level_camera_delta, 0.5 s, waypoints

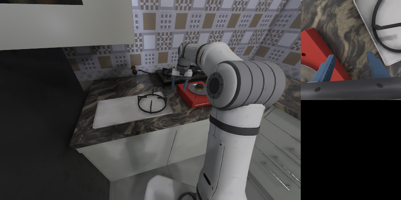R 182 354 553, 0 100 0, -98 0 19, 62. Camera 479, 0 64 77, 100 0 0

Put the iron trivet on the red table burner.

R331517434499489500500
